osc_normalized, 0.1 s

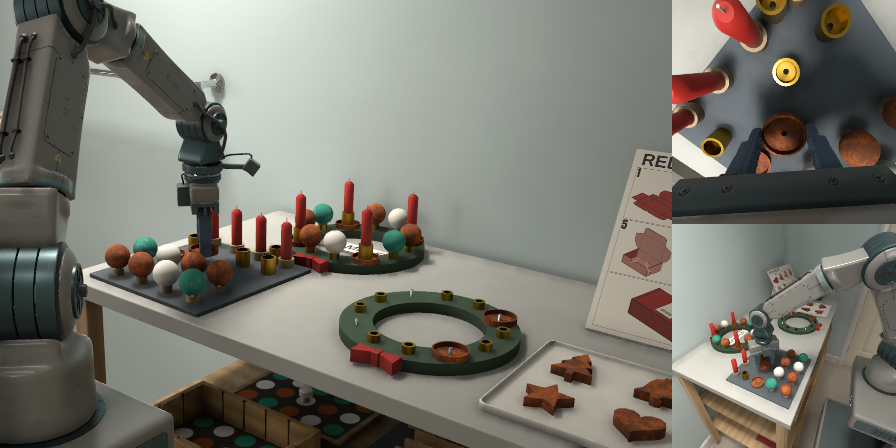R 539 182 47, 1 0 -100, -67 -74 -1, 50. Base. Camera -450 -787 491, 79 55 -28, 58 -82 3

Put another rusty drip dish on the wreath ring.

[0.029, -0.126, 0.071, 0.000, 0.000, 0.000, 0.18, 0.000, 0.000, 0.000]
